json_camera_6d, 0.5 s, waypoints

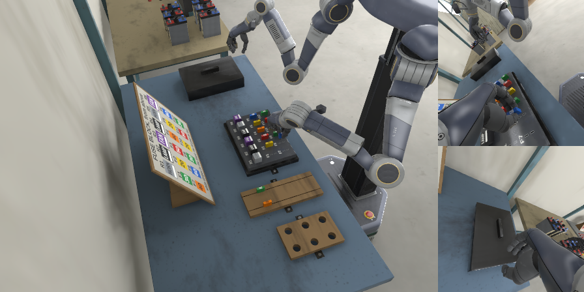R 88 -437 1482, 8 67 74, -95 -17 26, 30, tips 15 25 124, 21 69 125, 4 69 125, -12 70 122, -28 72 109. L 238 -47 1221, 8 65 75, 29 71 -64, 4, tips 15 -37 124, 24 -55 125, 7 -56 125, -10 -42 56, -22 -42 51. Base. Camera 993, -8 -66 -75
{"right": {"position": [0.088, -0.437, 1.482], "rotation": [-0.295, 0.728, -0.619, -0.952, -0.167, 0.258], "gripper": 0.030, "thumb": [0.015, 0.025, 0.124], "index": [0.021, 0.069, 0.125], "middle": [0.004, 0.069, 0.125], "ring": [-0.012, 0.070, 0.122], "little": [-0.028, 0.072, 0.109]}, "left": {"position": [0.238, -0.047, 1.221], "rotation": [0.955, -0.269, 0.127, 0.286, 0.709, -0.644], "gripper": 0.004, "thumb": [0.015, -0.037, 0.124], "index": [0.024, -0.055, 0.125], "middle": [0.007, -0.056, 0.125], "ring": [-0.010, -0.042, 0.056], "little": [-0.022, -0.042, 0.051]}, "base": [0.000, 0.000, 0.000]}

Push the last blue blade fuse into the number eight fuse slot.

{"right": {"position": [0.088, -0.437, 1.482], "rotation": [-0.295, 0.727, -0.619, -0.952, -0.167, 0.258], "gripper": 0.030, "thumb": [0.015, 0.024, 0.124], "index": [0.021, 0.070, 0.126], "middle": [0.004, 0.070, 0.125], "ring": [-0.012, 0.070, 0.122], "little": [-0.028, 0.072, 0.109]}, "left": {"position": [0.237, -0.037, 1.233], "rotation": [0.952, -0.274, 0.138, 0.297, 0.710, -0.639], "gripper": 0.000, "thumb": [0.017, -0.056, 0.116], "index": [0.022, -0.045, 0.121], "middle": [0.006, -0.046, 0.120], "ring": [-0.011, -0.041, 0.057], "little": [-0.021, -0.042, 0.051]}, "base": [0.000, 0.000, 0.000]}
